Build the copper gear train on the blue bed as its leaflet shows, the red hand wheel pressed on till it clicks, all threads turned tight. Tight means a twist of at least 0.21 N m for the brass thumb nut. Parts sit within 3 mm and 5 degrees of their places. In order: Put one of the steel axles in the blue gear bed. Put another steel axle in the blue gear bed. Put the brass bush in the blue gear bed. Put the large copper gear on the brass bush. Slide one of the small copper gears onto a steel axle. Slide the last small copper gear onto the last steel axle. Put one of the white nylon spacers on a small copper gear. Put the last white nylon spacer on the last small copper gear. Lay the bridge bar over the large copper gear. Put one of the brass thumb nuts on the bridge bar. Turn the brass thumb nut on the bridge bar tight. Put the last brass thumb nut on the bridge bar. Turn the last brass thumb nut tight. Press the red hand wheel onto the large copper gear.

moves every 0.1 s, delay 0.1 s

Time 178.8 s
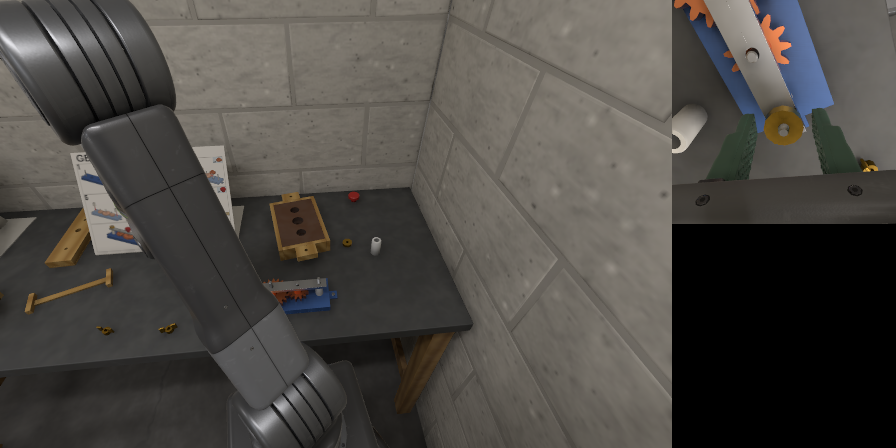C544 R431661360500600500478500402043e450522319

R505479503500498500500
R514473508501490500500
R523473514500480500500
R532478521500471500500
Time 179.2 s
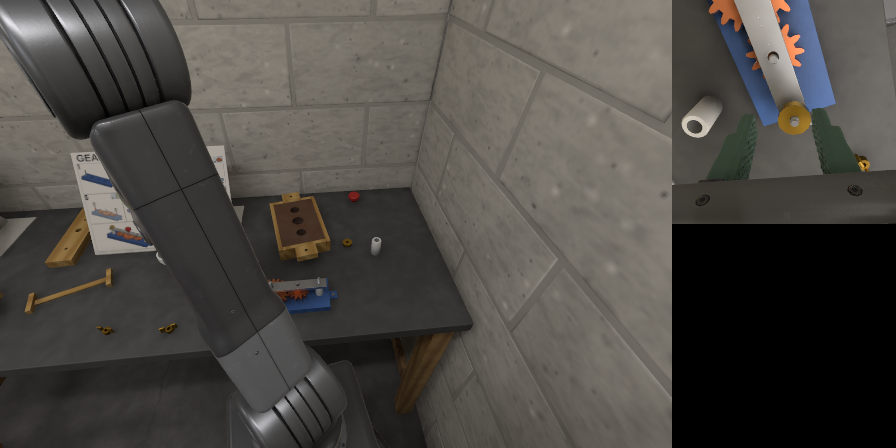C544 R434654362500600500484500401043e457519315

R538486526500464500500
R543493528500462500500
R545498529500462500500
R546500530501461499500
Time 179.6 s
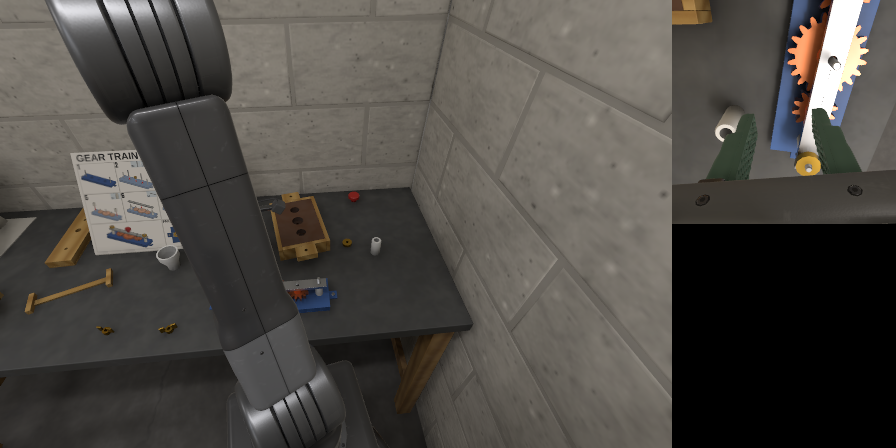C544 R450647372499600500533500406043e466517316

R546500530501460499500
R546500530500460499500
R546500530500460499500
R546500530500460500500
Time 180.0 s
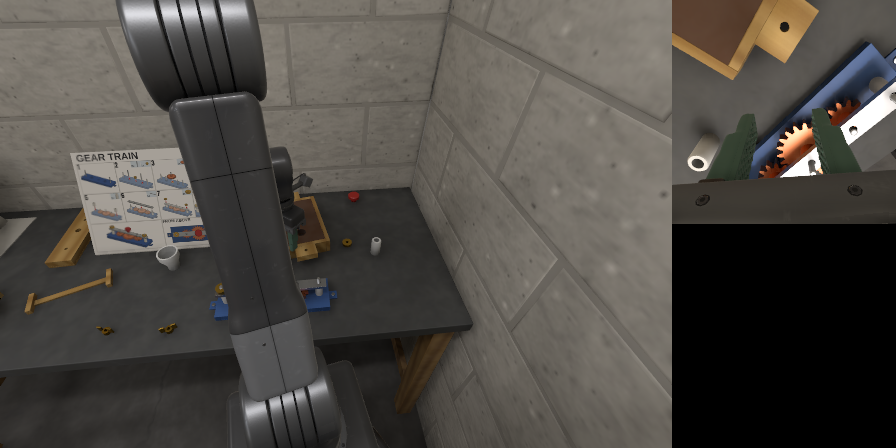C544 R470647385500600500580500440043e473519324

R546500530500461500500
R546500530501461499500
R545500529501461499500
R544503529500461499500
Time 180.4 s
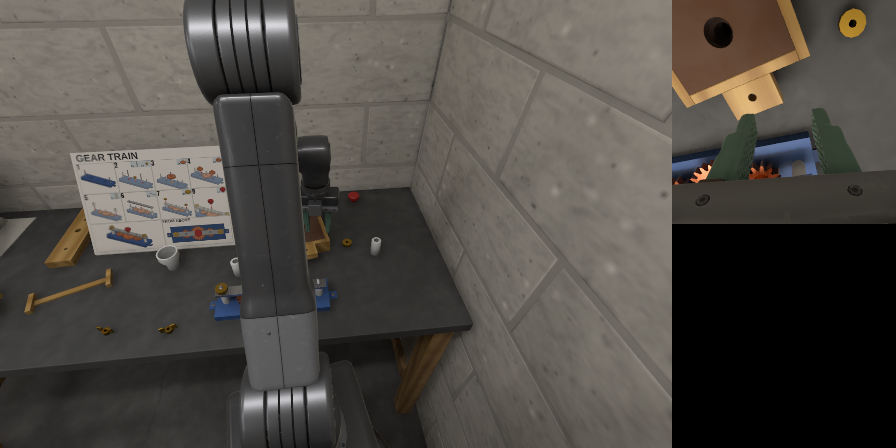C545 R492647400499600500600501503043e480523334

R542508527500462499500
R535516522501467500500
R527523517501474500500
R516524510501485499500
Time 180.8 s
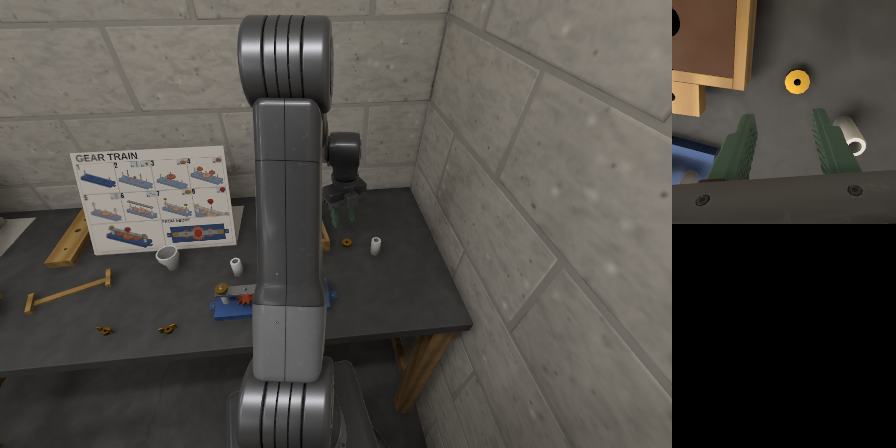C545 R509653411499600500585501552043e488529345

R506520504
R500511499
hold
hold
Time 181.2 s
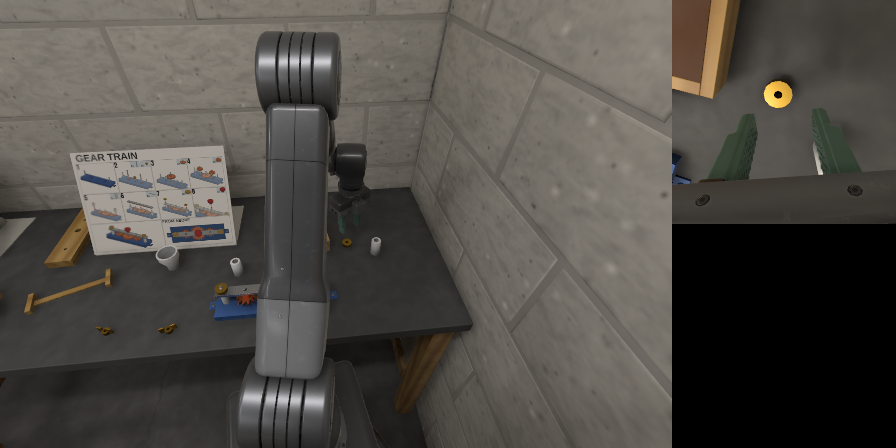C545 R512660412500600500580500560043e491534352

hold
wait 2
R499509499500498500500
R498521499500496500500
R497531498500495500500
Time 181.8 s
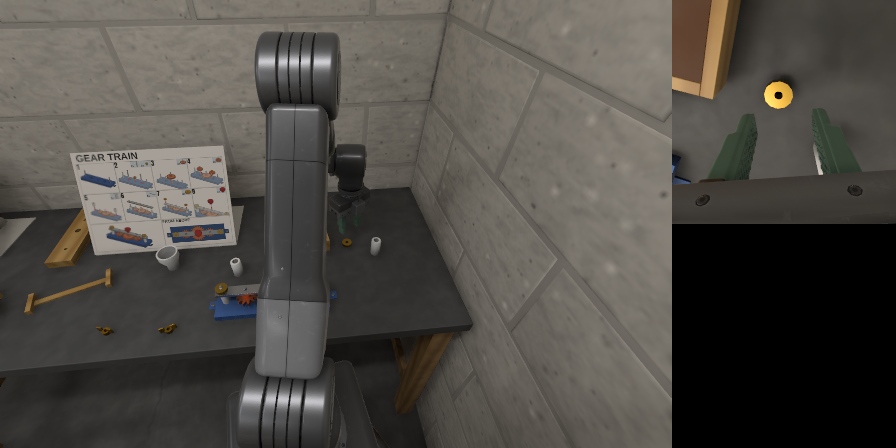C545 R512660413500600501580500560043e491535353

R496534498500495500500
R497528498500497500500
R499519498
R500509499
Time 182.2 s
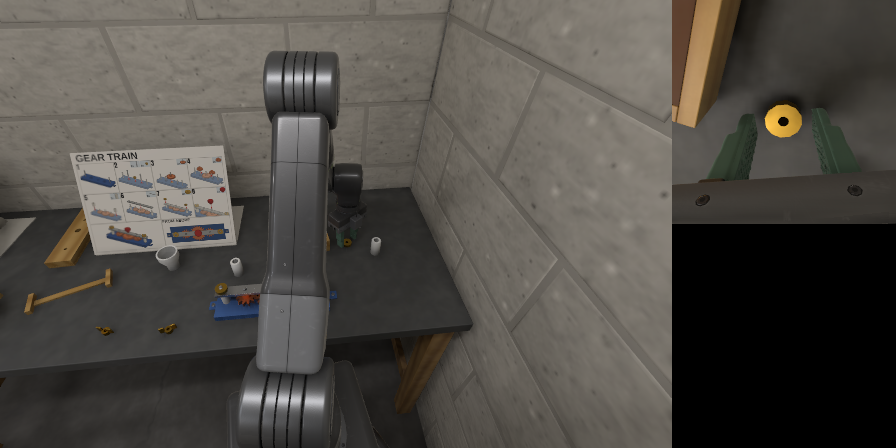C545 R511675412500600500576500565043e491542360

R500502499
hold
R500499499500500500460
R500499499500500500460
R500499499500500500460
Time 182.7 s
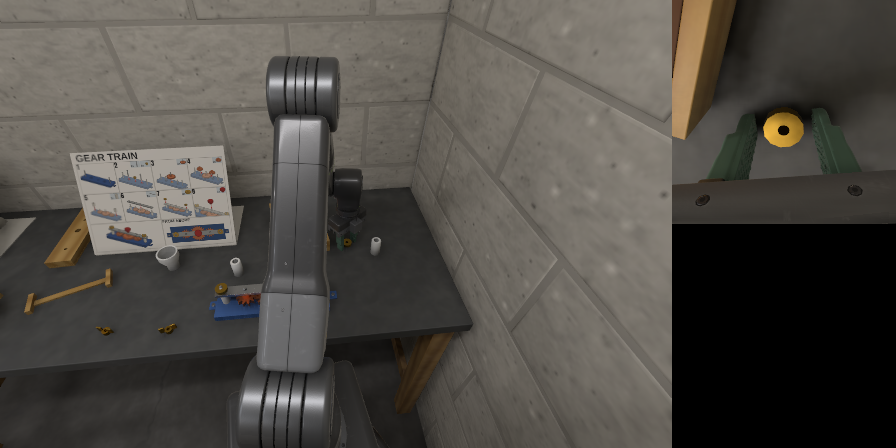C545 R511677412500600500576500565043e491544362

R499499499500500500470
hold
hold
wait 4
R500490499
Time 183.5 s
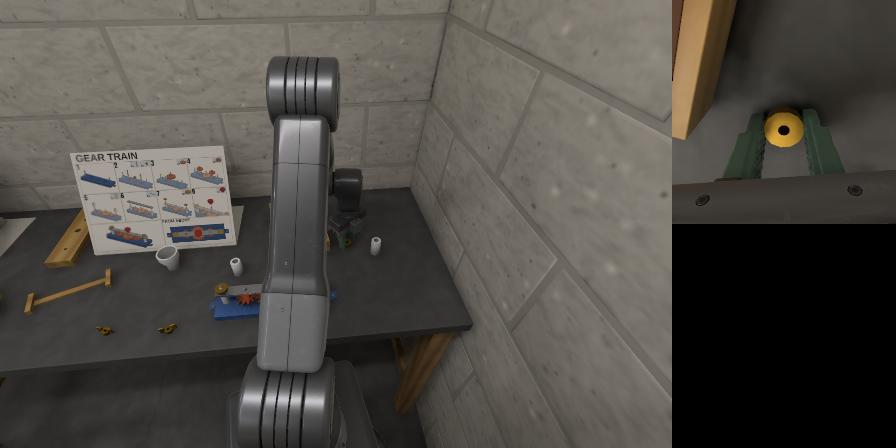C545 R511678412500600500576500565028e491544362

R500479499
R499465497
R498456495500499500500
R495456488500493500500
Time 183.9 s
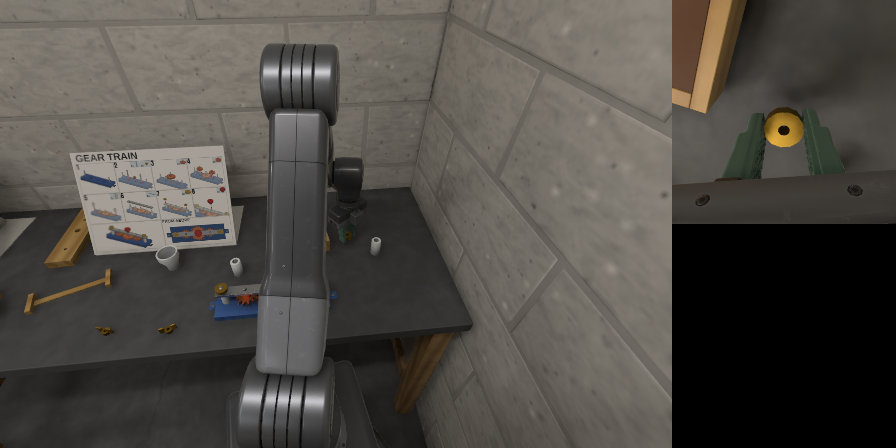C545 R511667412500600500576500566028e491539357

R492463481500485500500
R490473478500471500500
R490482477500459500500
R489489474500453500500
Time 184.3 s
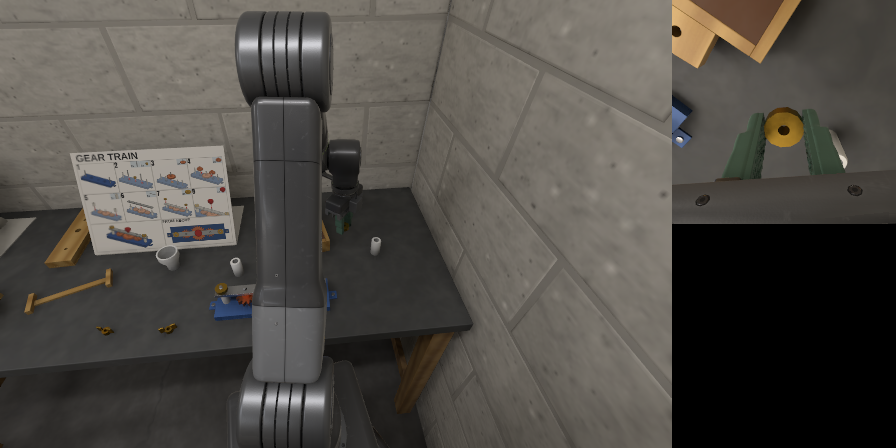C545 R507652404500600500550500586028e488528344

R488493470500451500500
R487495467500451500500
R485497465500451500500
R484499462500452500500
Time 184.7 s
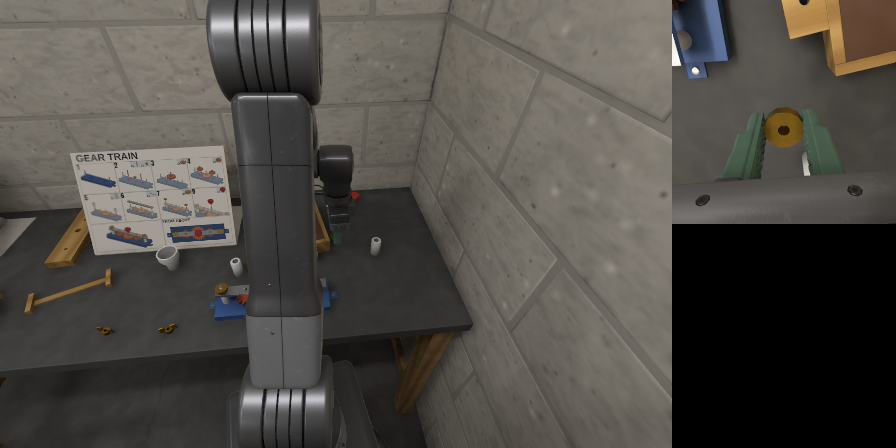C545 R502650391500600500479500598028e486522334

R484500460500452500500
R484501460500452500500
R484503462499452500500
R487505469499453500500
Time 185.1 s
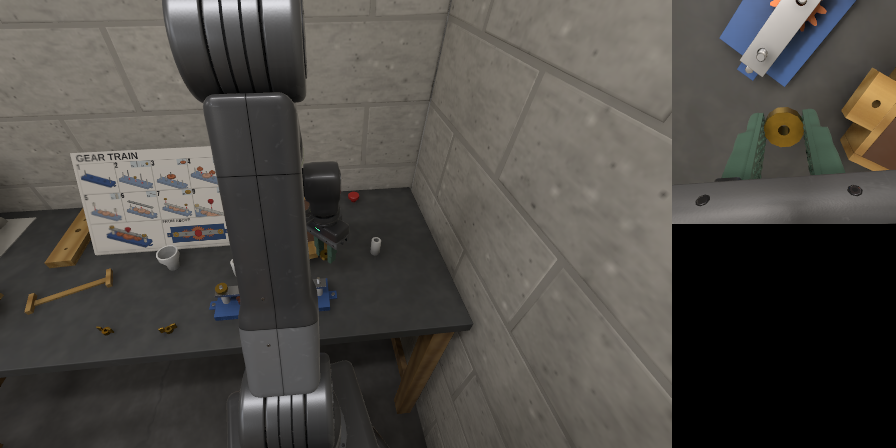C544 R495650375500600500419500559028e483517323

R491507477500457500500
R494510485500471500500
R497510492500485500500
R499506497
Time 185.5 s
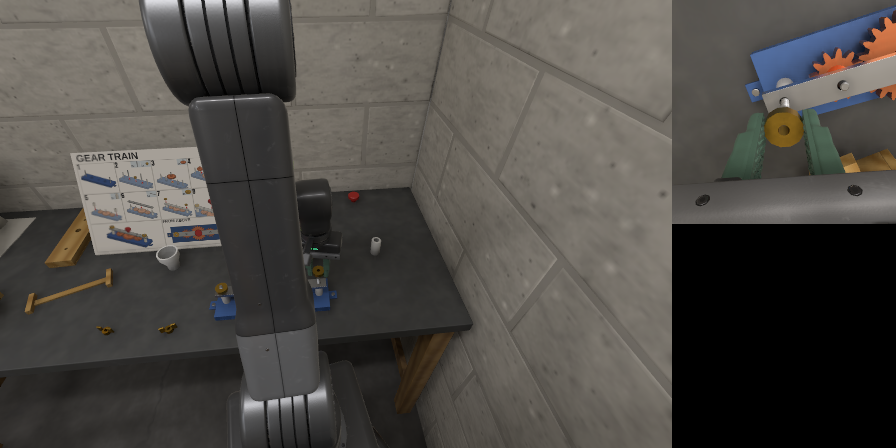C544 R491654366500600500401500510028e481516319

R500502499500499501500
hold
hold
hold
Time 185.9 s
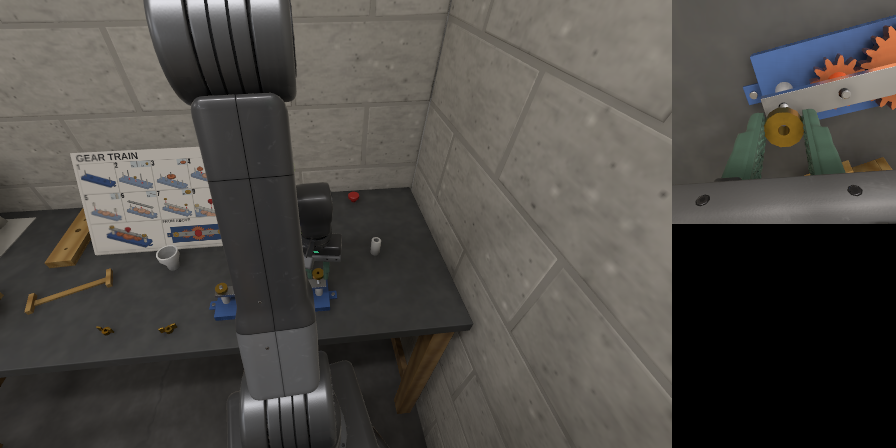C544 R491655365500600500400500507028e481516320

hold
hold
R499500500
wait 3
R500502499
R501504499
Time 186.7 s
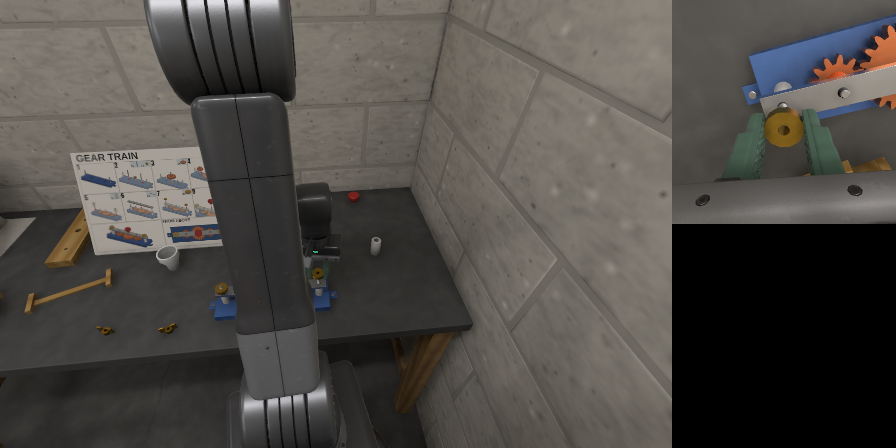C544 R491655366500600500400500507028e481517321

R501505499
R500506499
R499507499
R500508500
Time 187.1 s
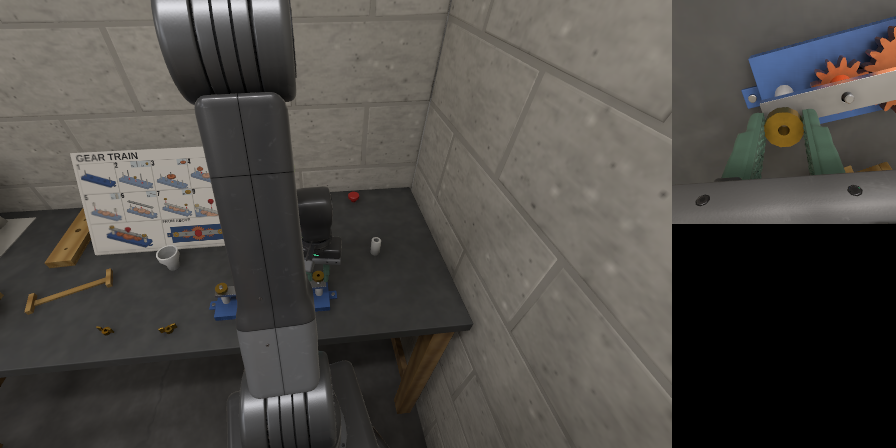C544 R491658365500600500400500507028e480518323

R500507500
R500506500
R500504499
hold
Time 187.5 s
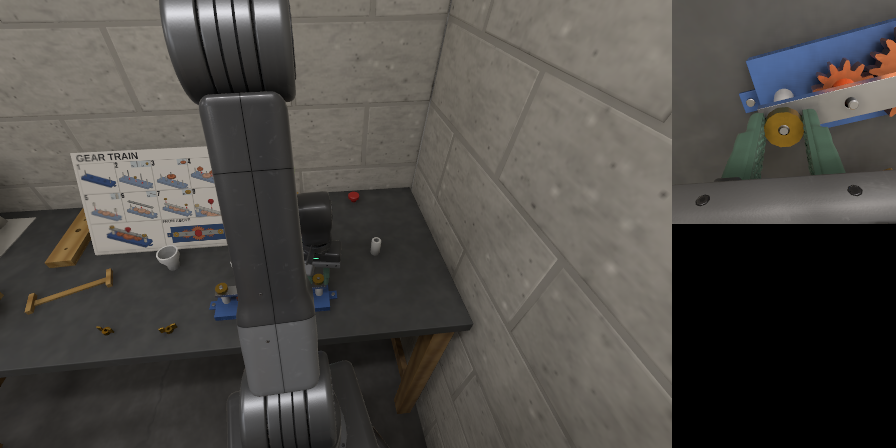C544 R491661366500600500400500507028e480519327

hold
R500502499500523500500
R500502499500546500500
R500502499500555500500
R500502499500556500500
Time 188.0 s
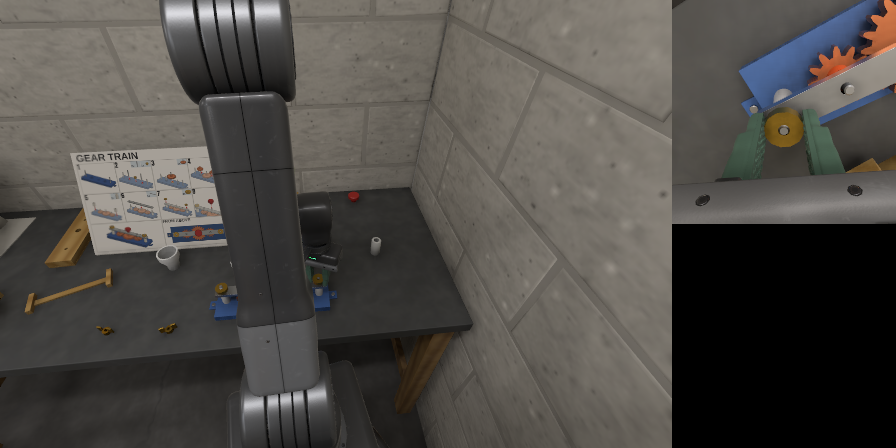C544 R491661366500600500405500530028e480519327

R500502499500556500500
R500502499500556500500
R500502499500557500500
R500502499500557500500
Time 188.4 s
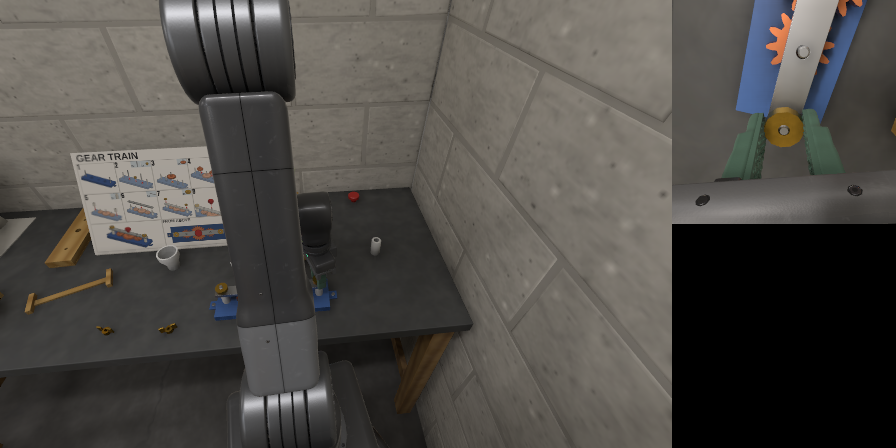C544 R491661366500600500467500595028e480519327

R500502499500556500500
R500502499500556500500
R500502499500556500500
R500502499500556500500
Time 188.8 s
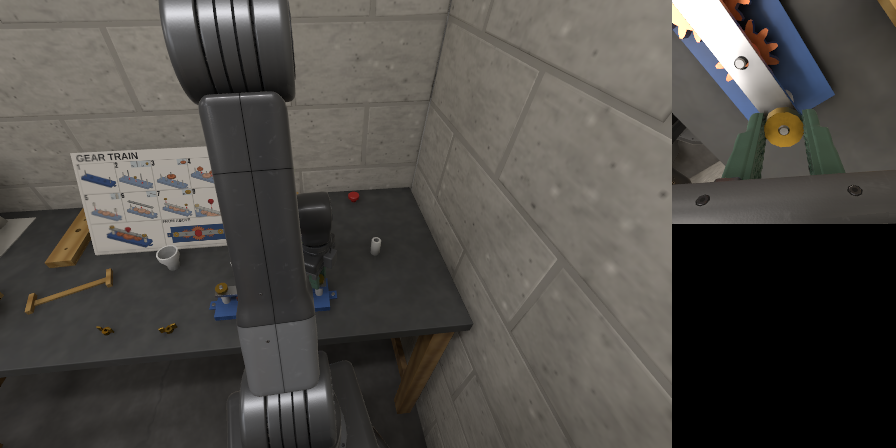C544 R491661366500600500539500592028e480519327

R500502499500556500500
R500502499500556500500
R500502499500556500500
R500502499500557500500
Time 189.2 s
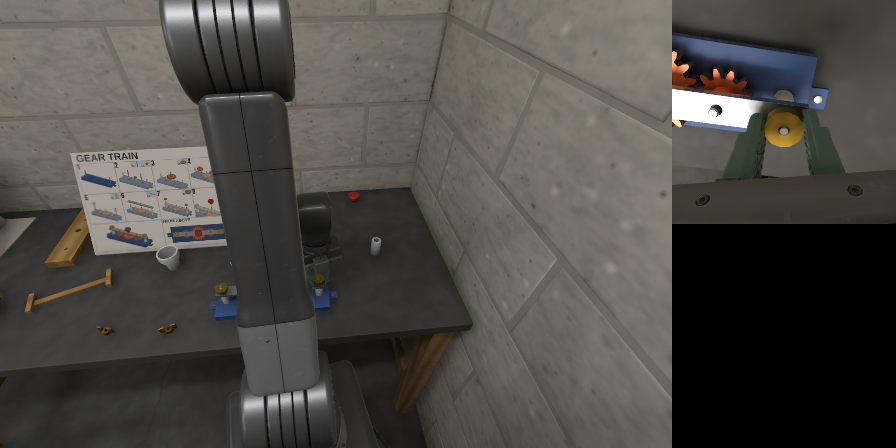C544 R491661365500600500597500522028e480519327

R500502499500557500500
R500502499500556500500
R500502499500556500500
R500502499500556500500
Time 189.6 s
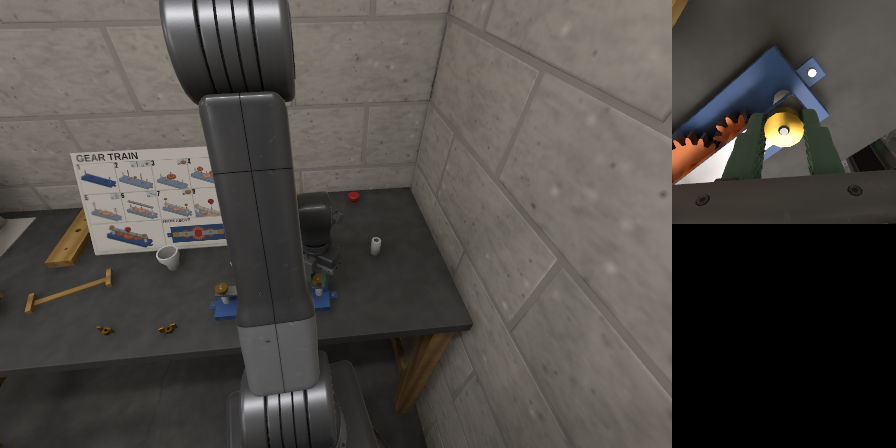C544 R491661366500600500582500442028e480519327

R500502499500556500500
R500501499500556500500
R500501499500557500500
R500501499500557500500
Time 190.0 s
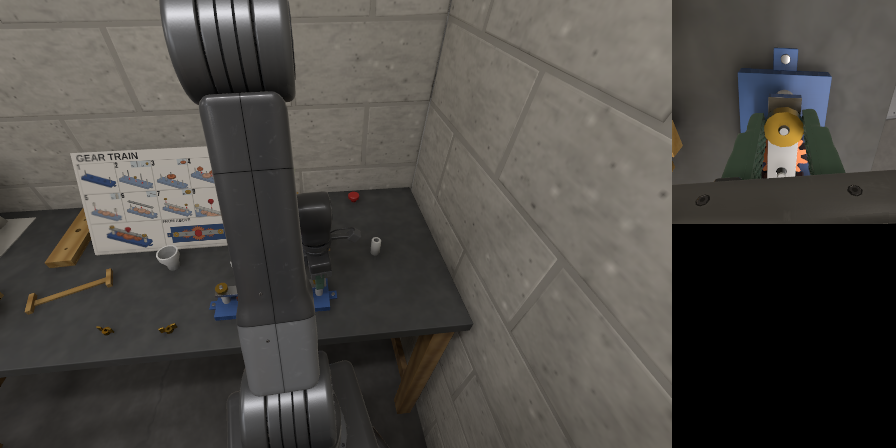C544 R491661365500600500512500401028e480519327

R500501499500556500500
R500501499500556500500
R500501499500556500500
R500501499500553500500
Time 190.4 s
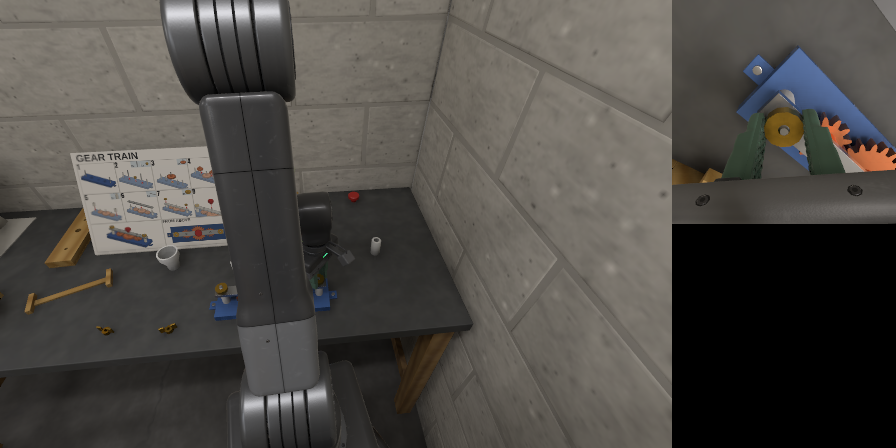C544 R491661365500600500434500425028e480519327

R500501499500533500500
R500501499500512500500
hold
hold
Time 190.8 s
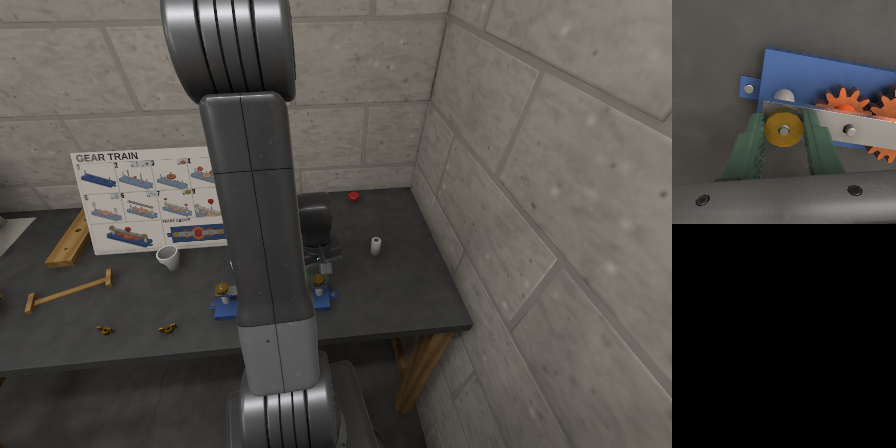C544 R491661365500600500406500465028e480519327

R500501499500500500510
R500501499500500500507
hold
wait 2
R500500500
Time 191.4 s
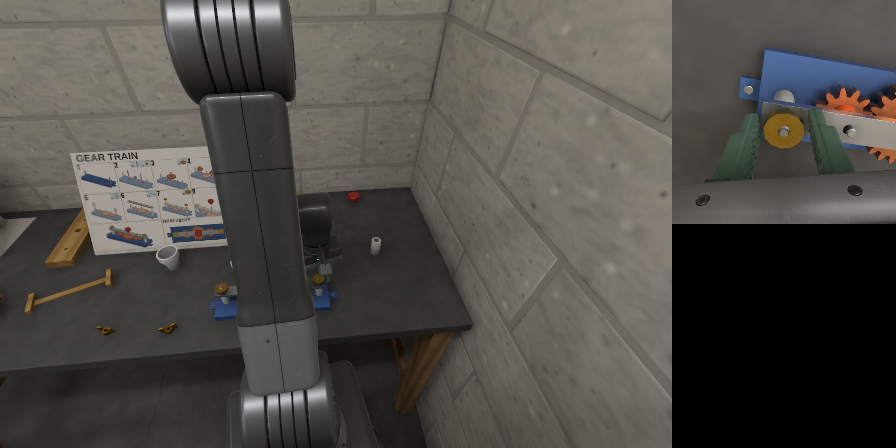C544 R491661365500600500406500466035e480519327

R500500500500496500500
R500499500500477500500
R500499499500455500500
R500500499500445500500
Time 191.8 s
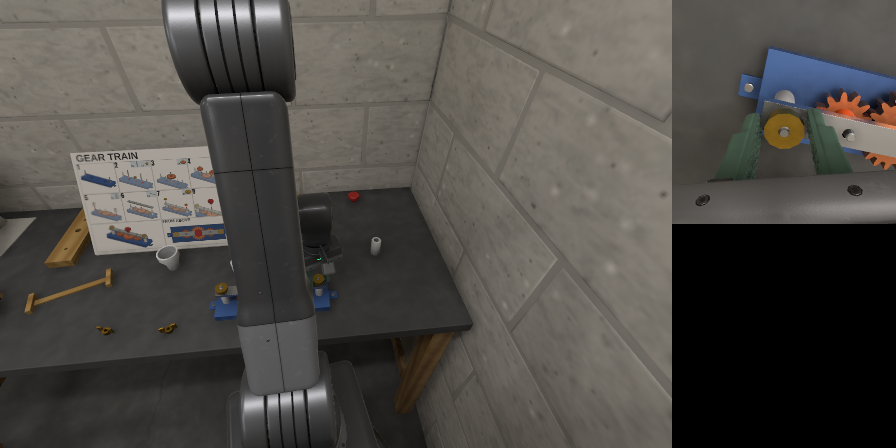C545 R491662365500600500412500452035e480519327

R500500499500444500500
R500500500500444500500
R500499500500443500500
R500499500500443500500
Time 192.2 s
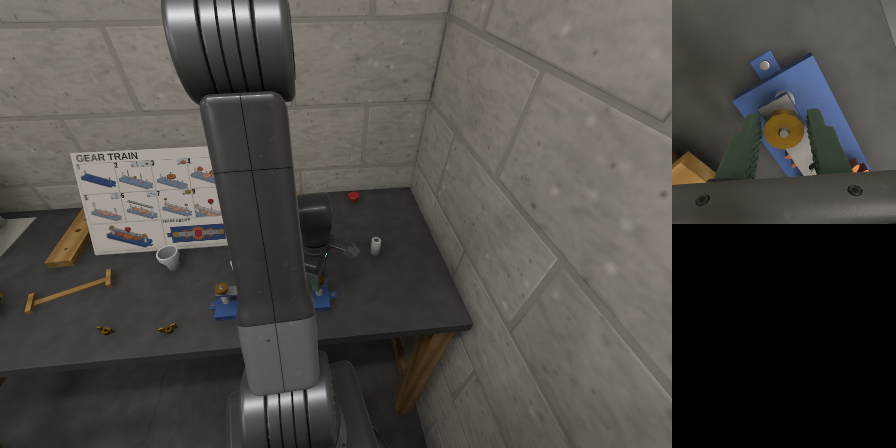C544 R491662365500600500477500403035e480519328

R500500499500443500500
R500500499500443500500
R500500499500443500500
R500499499500443500500
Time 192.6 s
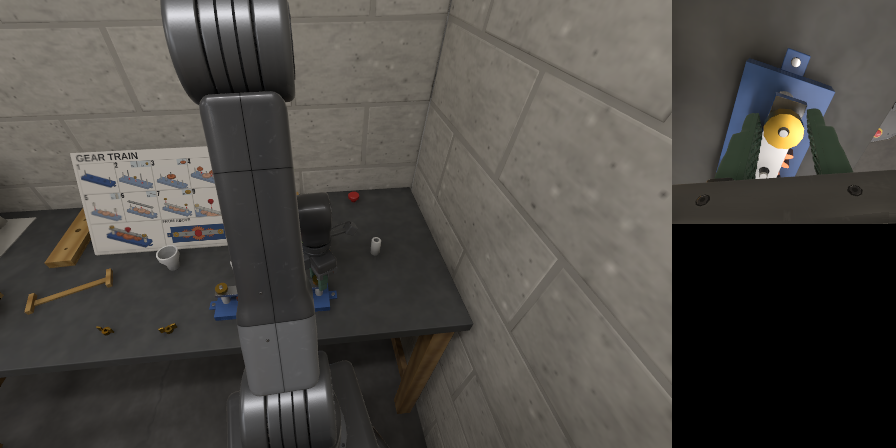C544 R491662365500600500559500419035e480519327

R500499499500444500500
R500500500500444500500
R500500500500443500500
R500500500500443500500
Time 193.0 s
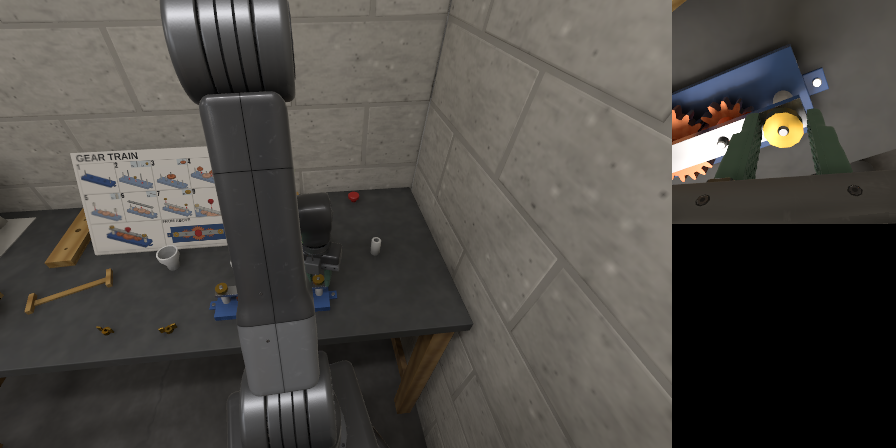C544 R491662365500600500600500491035e480519327

R500500499500443500500
R500500499500443500500
R500499499500443500500
R500499500500444500500
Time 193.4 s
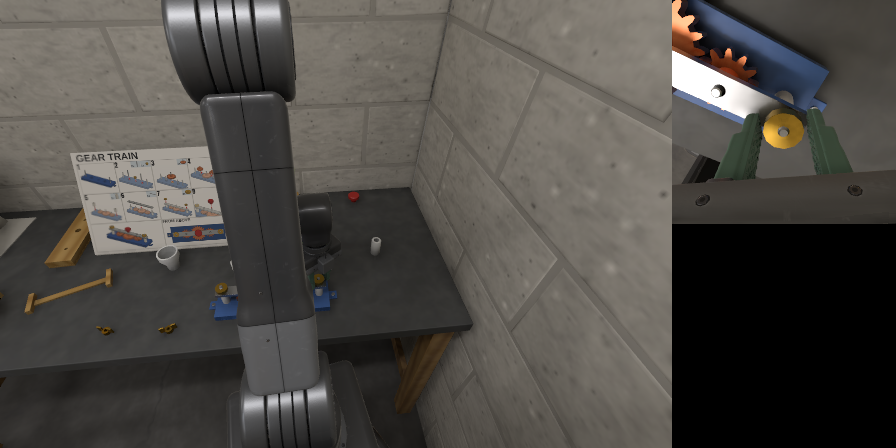C544 R491662365500600500572500570035e480519327

R500500500500444500500
R500500499500443500500
R500499499500447500465
R500499499500467500500
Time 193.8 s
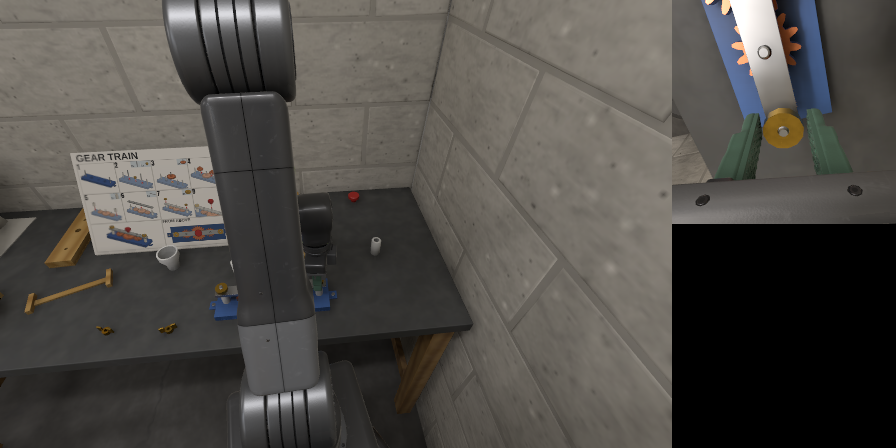C545 R491662365500600500495500600035e480519327

R500500500500488500500
hold
hold
hold
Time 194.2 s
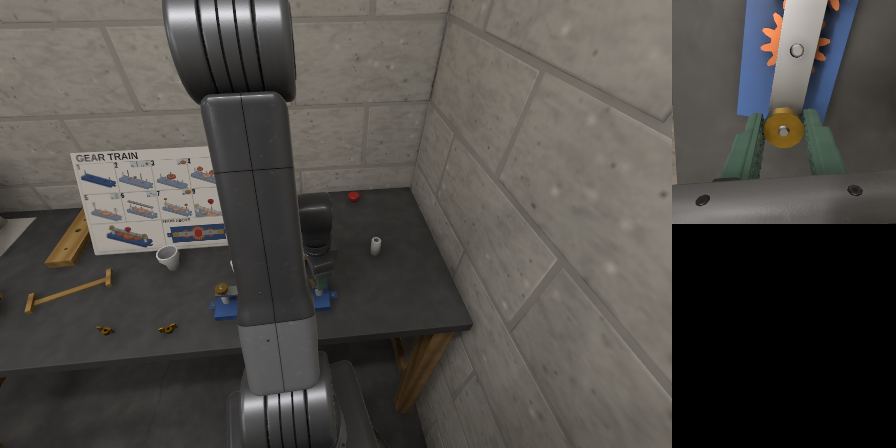C544 R491662365500600499465500594028e480519328

R500499499501504500500
R500499499501524500500
R500499499500545500500
R500499499500555500500
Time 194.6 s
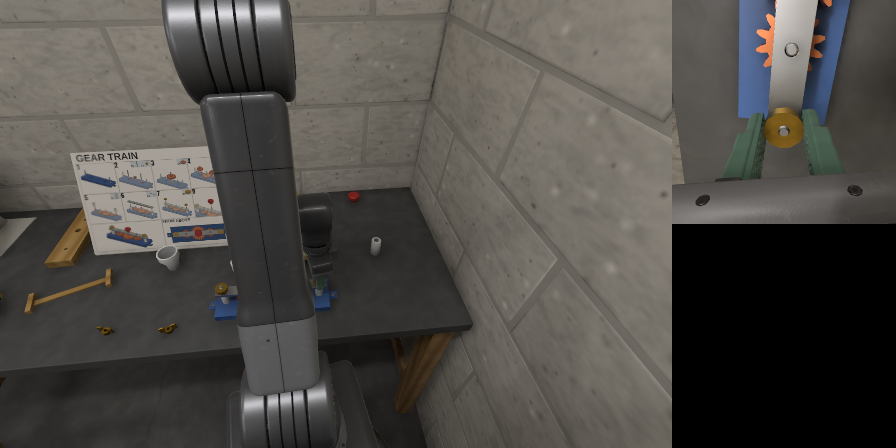C545 R491662365500600500472500596028e480519327

R500499499500557500500
R500499500500557500500
R500499500500557500500
R500499500500557500500
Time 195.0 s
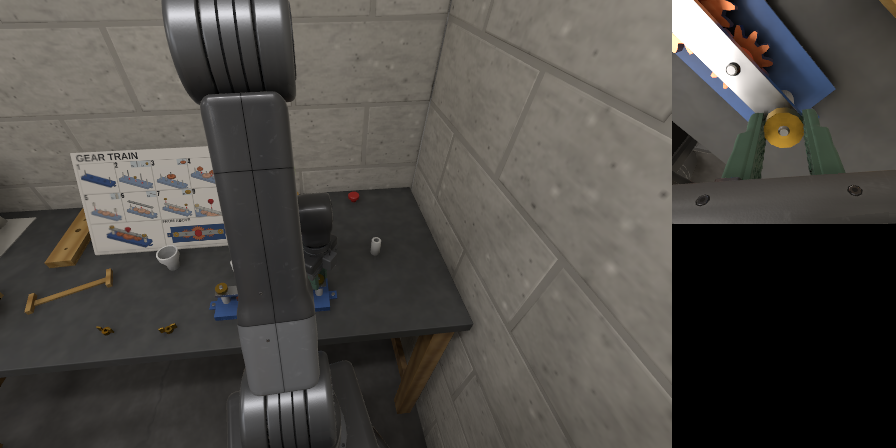C544 R491662365500600500560500580028e480519327

R500499500500557500500
R500499500500556500500
R500499500500556500500
R500499500500557500500
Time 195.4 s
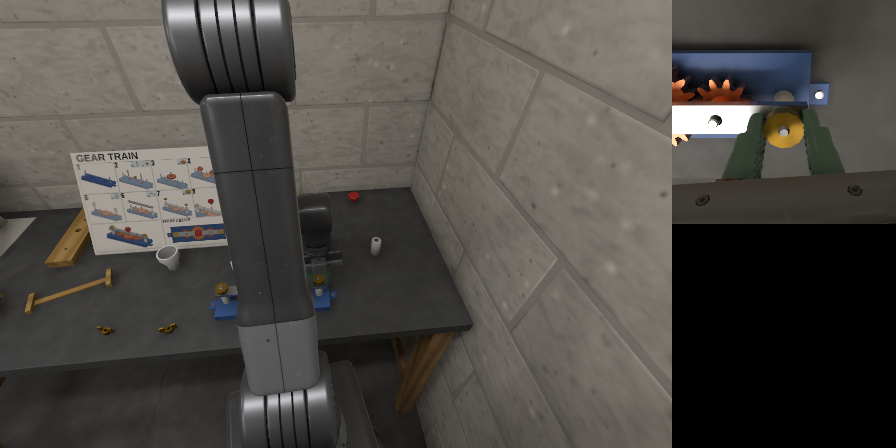C544 R491662365500600500600500507028e480519327

R500499500500557500500
R500499500500557500500
R500499500500557500500
R501499500500557500500
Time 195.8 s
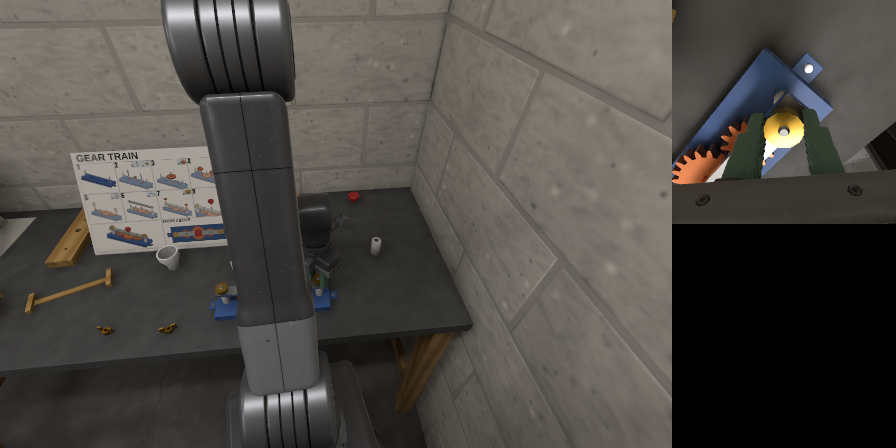C544 R491662365500600500571500429028e480519327

R501499500500557500500
R501499500500557500500
R501499499500557500500
R501499499500556500500
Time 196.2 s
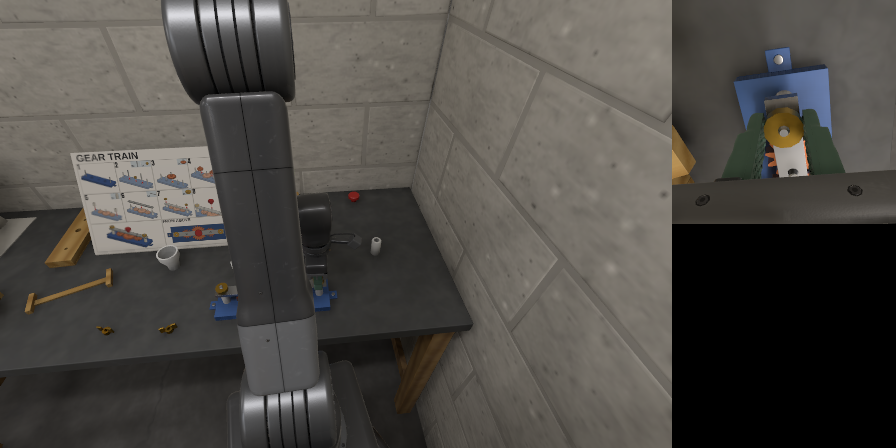C544 R491662365500600500493500400028e480519328

R501499499500556500500
R501499499500557500500
R501499499500553500500
R500499499500533500500
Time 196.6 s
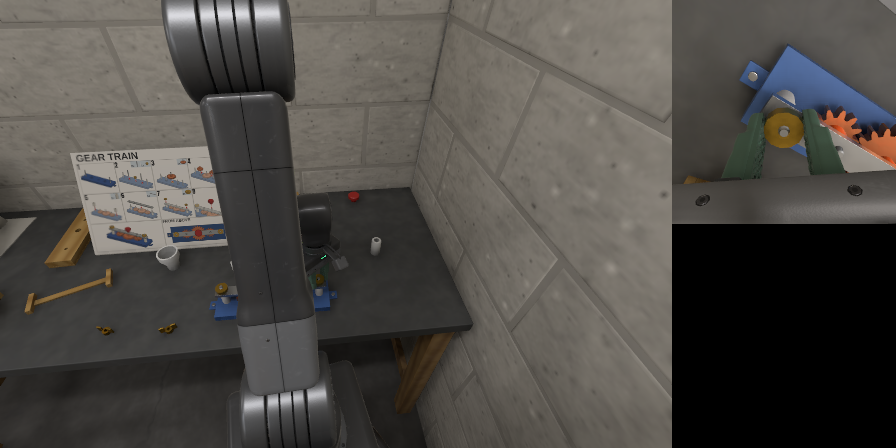C545 R491662365500600500420500440028e480519328

R500499499500512500500
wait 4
R501498498
hold
hold
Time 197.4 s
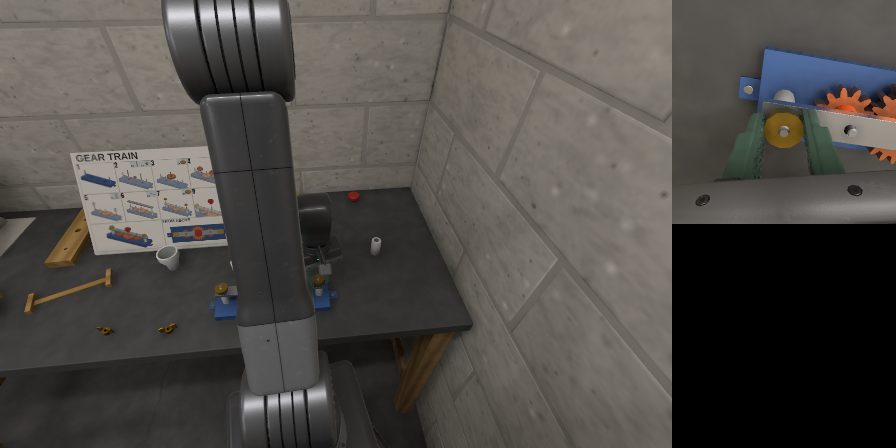C545 R491662365500600500406500466028e480519327

R500498498500500500510
R500498498500500500507
hold
hold
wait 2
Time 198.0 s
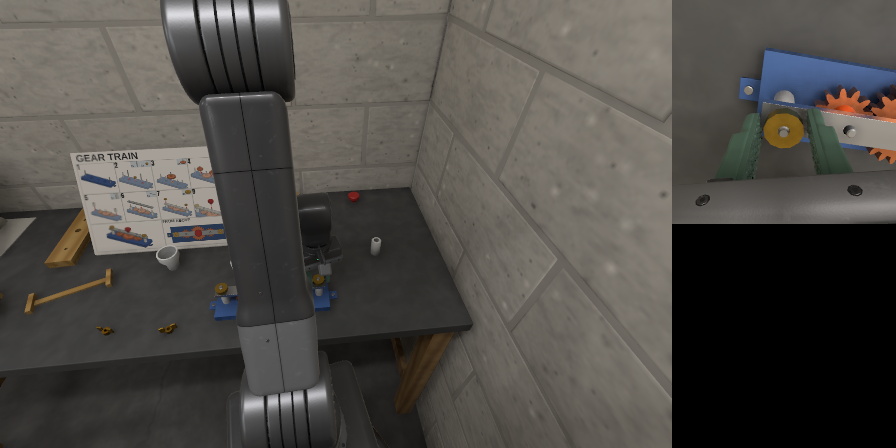C544 R491661365500600500406500466035e480519327

R500500500500487500500
R500499500500465500500
R500499499500449500500
R500500499500444500500
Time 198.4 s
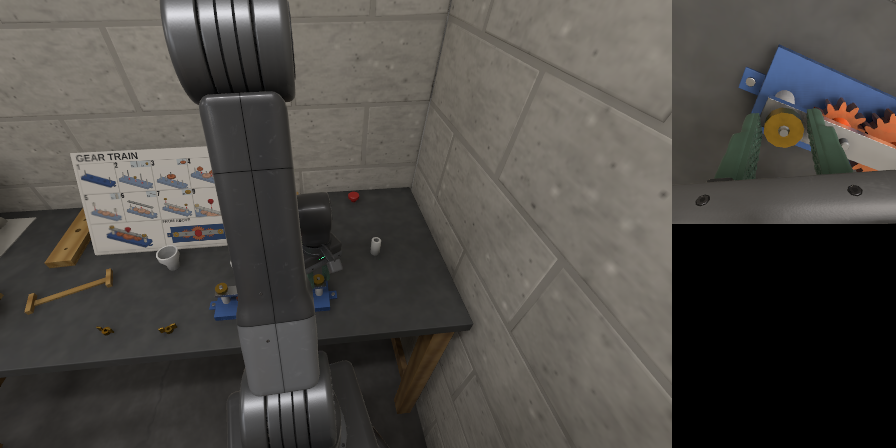C544 R491661365500600500423500436035e480519327

R500500499500443500500
R500500500500443500500
R500499500500443500500
R500499499500443500500
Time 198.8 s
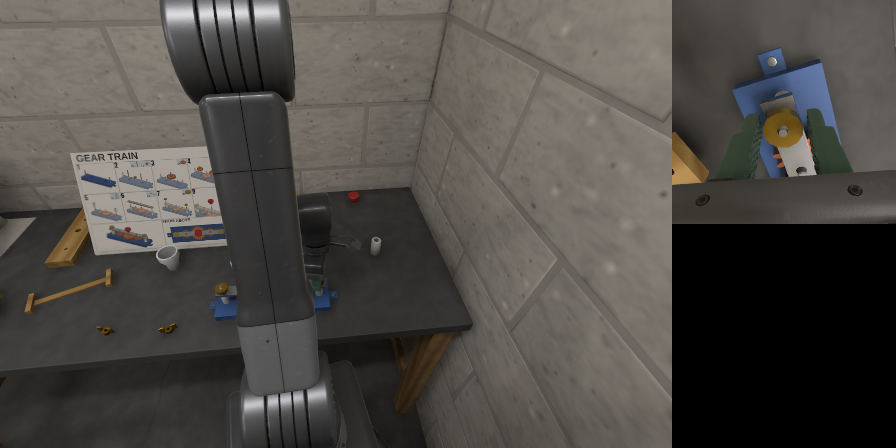C544 R491661365500600500498500400035e480519327

R500500499500443500500
R500500499500444500500
R500500499500444500500
R500499499500443500500
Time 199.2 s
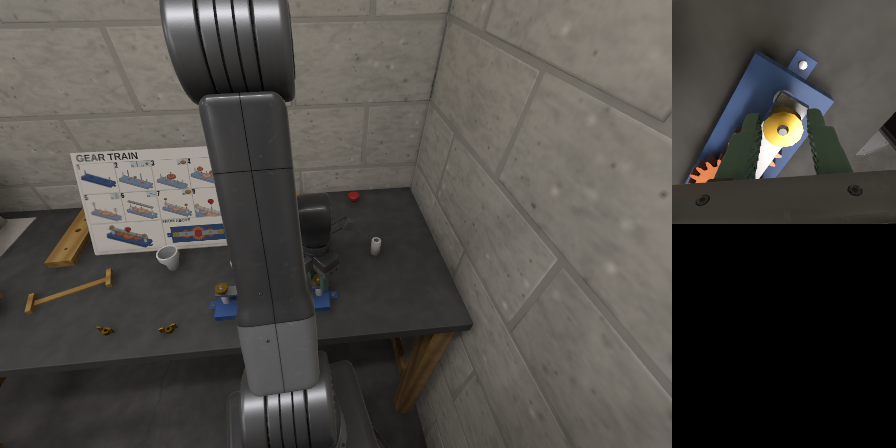C544 R491661365500600500574500433035e480519327

R500499500500443500500
R500500500500443500500
R500500499500443500500
R500500499500444500500
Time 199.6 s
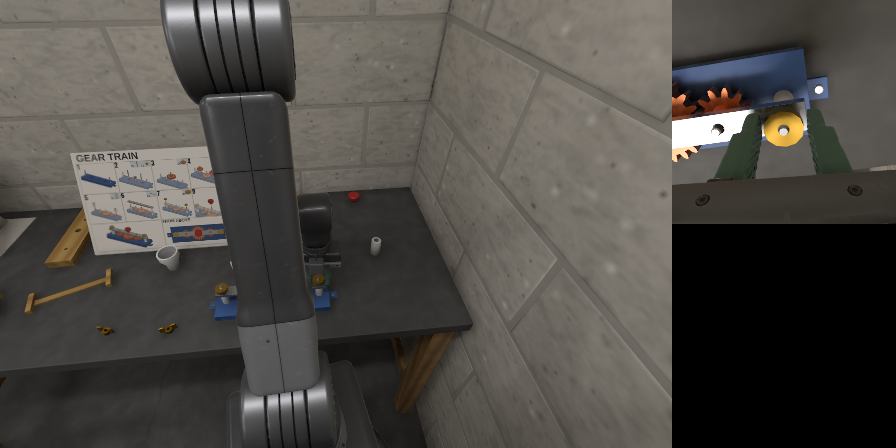C544 R491661365500600500599500513035e480519327

R500499499500444500500
R500499500500443499500
R500499500500443499500
R500500499500443500500
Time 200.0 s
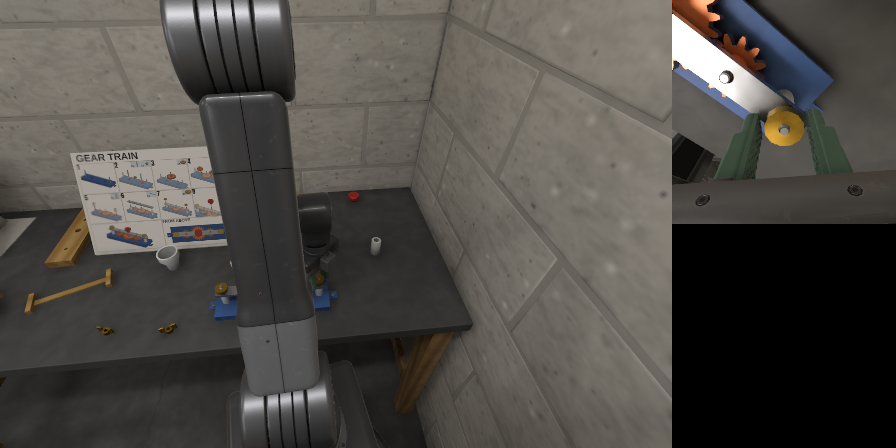C544 R491661365500600500556500583035e480519327

R500500499500443500500
R500500500500443500500
R500500500500456500465
R500499499500479500500
